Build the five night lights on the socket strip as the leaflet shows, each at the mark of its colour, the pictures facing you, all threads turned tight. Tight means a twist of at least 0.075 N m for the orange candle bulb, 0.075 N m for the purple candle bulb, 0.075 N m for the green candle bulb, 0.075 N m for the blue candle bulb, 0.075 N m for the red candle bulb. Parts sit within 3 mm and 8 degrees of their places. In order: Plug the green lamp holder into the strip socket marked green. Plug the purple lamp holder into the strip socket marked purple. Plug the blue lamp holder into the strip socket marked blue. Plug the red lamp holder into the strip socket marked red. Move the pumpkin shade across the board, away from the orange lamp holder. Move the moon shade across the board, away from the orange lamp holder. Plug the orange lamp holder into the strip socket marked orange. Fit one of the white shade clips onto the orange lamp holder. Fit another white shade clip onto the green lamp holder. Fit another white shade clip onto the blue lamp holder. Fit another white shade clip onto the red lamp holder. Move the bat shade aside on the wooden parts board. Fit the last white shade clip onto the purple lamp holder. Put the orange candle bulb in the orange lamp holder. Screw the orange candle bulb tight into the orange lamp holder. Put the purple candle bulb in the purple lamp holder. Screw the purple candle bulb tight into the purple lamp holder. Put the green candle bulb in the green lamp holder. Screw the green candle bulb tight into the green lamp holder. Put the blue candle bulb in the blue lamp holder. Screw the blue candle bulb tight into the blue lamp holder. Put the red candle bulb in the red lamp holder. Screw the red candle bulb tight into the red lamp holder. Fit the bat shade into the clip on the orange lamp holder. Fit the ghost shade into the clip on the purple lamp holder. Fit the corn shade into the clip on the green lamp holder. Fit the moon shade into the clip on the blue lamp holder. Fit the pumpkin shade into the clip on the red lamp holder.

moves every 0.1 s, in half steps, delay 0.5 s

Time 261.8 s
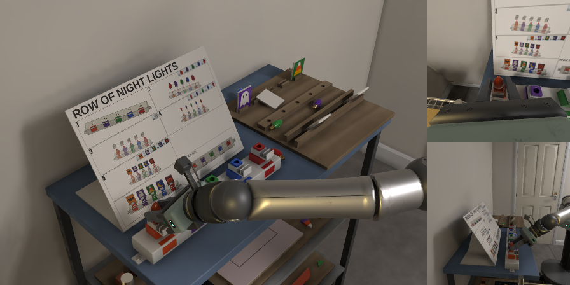C537 R468686436431556545555500584030e598651418

R500502496500458500500e486412591
R500500496500460500500
R500498494501460497500e482452619
R499494496499458498500e485474611
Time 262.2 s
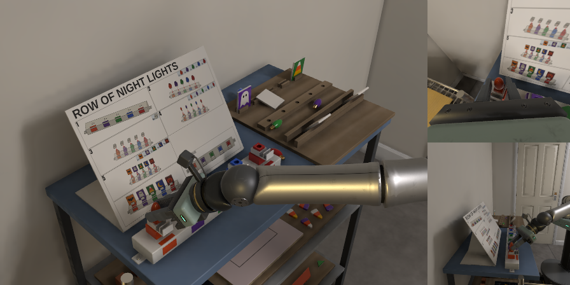C537 R467685436421556525530500595030e602638413

R499496496498456501500
R499498496498442501500
R499498496500424500500
R501502502500430500500
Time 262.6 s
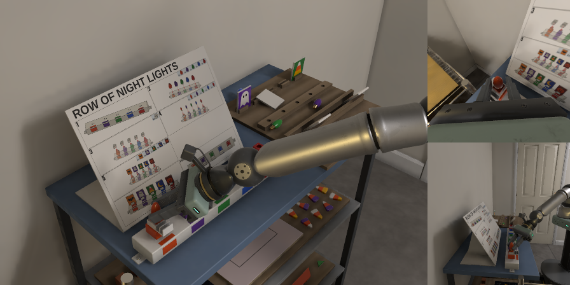C537 R467686435417556503504500600030e600620431

R505506502499450498487
R504504500499472498500
hold
hold
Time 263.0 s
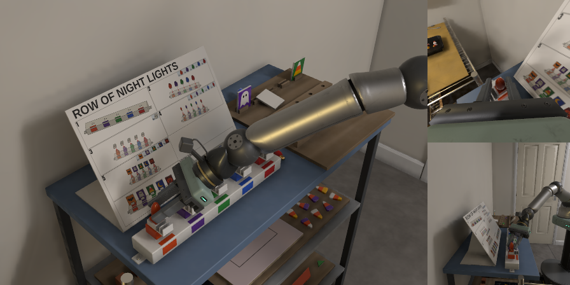C537 R467685434422556472466500594030e597618454

hold
R501504502500508500500
R501504502500518500500
R499504503500532500500
